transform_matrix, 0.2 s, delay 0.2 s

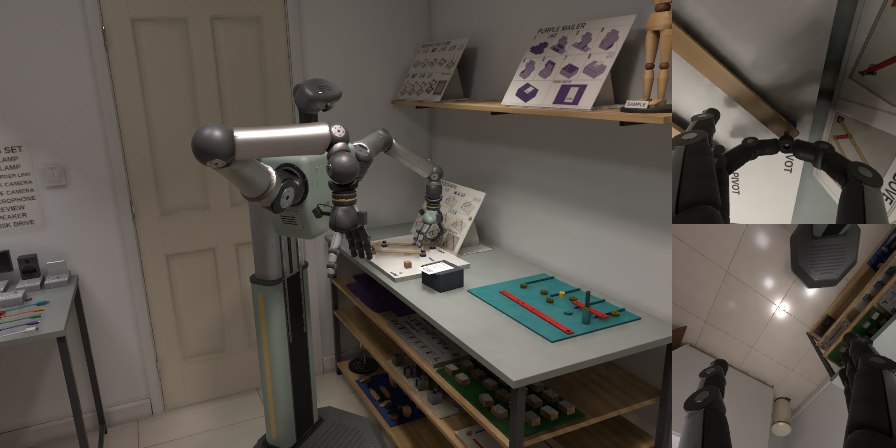R 378 -346 351, 0 -1 -100, 0 100 -1, 126, tips 0 -75 145, 23 74 147, 0 74 147, -23 74 147. L 168 737 56, -2 -3 -100, 59 80 -4, 11, tips 0 17 128, 23 -78 145, 0 -11 130, -23 -77 145. Base. Camera 1032 -1422 800, -51 81 -27, 85 52 -5
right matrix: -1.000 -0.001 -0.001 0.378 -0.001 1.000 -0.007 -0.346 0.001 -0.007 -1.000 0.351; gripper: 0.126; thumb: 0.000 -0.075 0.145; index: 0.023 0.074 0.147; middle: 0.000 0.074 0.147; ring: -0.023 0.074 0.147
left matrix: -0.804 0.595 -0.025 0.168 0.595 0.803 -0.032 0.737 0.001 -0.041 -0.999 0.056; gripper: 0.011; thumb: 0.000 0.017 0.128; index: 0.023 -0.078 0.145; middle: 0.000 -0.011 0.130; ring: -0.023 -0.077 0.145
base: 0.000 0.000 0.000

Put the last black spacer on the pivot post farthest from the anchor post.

right matrix: -1.000 -0.001 -0.002 0.378 -0.001 1.000 -0.006 -0.346 0.002 -0.006 -1.000 0.351
left matrix: -0.804 0.595 -0.025 0.168 0.595 0.803 -0.033 0.737 0.001 -0.041 -0.999 0.041; gripper: 0.000; thumb: 0.000 0.008 0.124; index: 0.023 -0.079 0.144; middle: 0.000 0.004 0.120
